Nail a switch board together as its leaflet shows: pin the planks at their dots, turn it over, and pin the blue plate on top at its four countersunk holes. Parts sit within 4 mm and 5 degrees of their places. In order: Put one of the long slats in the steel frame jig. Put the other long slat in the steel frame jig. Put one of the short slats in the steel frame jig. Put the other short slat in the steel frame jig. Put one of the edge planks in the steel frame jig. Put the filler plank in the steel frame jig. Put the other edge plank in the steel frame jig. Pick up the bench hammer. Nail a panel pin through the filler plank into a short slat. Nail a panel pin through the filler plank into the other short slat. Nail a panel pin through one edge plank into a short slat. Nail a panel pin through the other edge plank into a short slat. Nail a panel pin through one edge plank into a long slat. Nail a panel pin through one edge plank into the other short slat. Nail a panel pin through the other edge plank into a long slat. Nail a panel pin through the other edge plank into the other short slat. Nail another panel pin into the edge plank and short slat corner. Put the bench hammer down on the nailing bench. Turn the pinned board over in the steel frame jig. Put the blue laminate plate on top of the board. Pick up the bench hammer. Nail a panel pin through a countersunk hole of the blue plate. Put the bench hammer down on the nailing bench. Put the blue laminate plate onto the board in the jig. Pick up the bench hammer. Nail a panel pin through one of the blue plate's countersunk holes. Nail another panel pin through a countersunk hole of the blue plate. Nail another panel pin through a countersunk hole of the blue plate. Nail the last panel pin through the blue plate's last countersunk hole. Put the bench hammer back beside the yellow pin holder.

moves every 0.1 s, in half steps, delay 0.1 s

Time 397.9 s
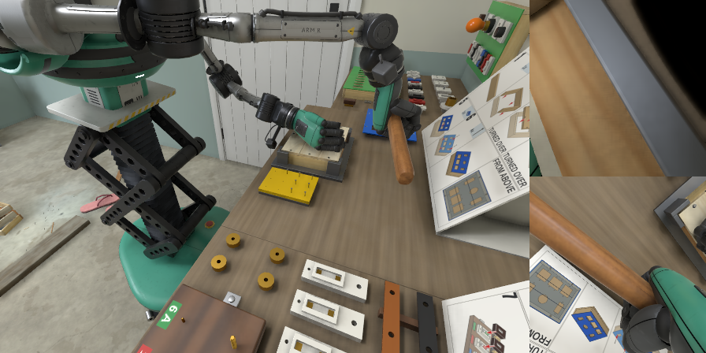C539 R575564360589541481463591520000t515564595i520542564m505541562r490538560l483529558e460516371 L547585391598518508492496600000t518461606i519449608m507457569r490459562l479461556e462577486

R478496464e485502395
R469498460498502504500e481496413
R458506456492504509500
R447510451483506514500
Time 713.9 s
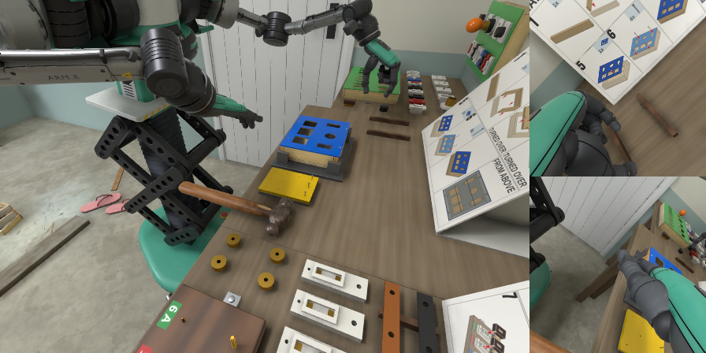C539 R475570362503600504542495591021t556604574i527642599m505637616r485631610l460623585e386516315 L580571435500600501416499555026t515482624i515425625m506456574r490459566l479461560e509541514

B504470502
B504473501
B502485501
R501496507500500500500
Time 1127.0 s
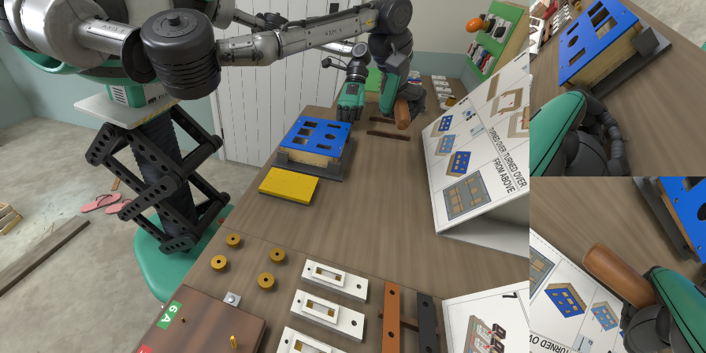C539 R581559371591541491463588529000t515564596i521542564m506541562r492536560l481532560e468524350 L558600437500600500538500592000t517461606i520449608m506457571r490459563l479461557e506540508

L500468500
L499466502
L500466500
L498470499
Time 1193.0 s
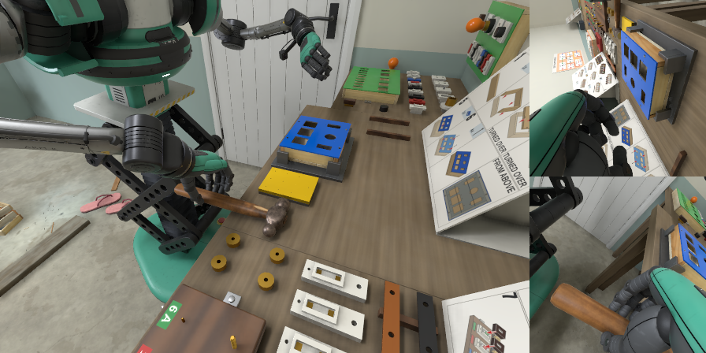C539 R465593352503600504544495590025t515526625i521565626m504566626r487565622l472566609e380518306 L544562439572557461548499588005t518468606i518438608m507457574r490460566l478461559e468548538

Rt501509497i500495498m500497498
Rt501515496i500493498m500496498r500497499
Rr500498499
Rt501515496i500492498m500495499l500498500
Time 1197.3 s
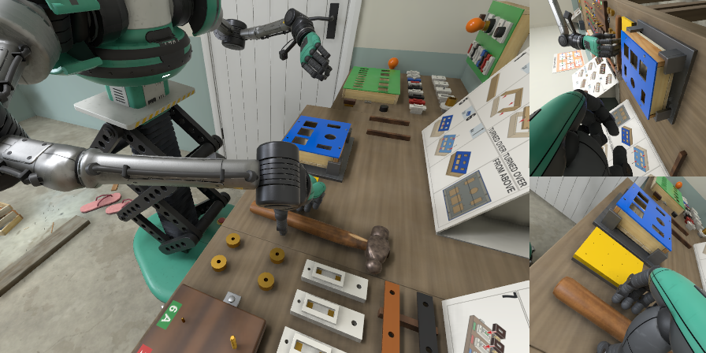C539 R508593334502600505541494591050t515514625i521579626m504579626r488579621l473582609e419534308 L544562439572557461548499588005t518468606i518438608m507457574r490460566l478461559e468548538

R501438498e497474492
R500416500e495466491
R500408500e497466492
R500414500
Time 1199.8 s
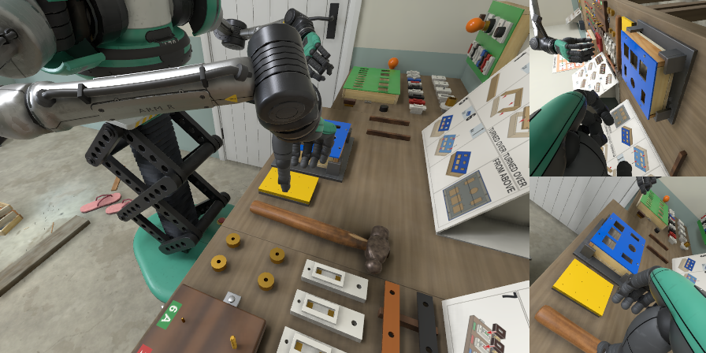C539 R508565334502600505541494591050t515514625i521579626m504579626r488579621l473582609e418524306 L544562439572557461548499588030t516484607i516422608m507457574r490460566l478461559e468548538

hold
L500500500
hold
hold
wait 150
done
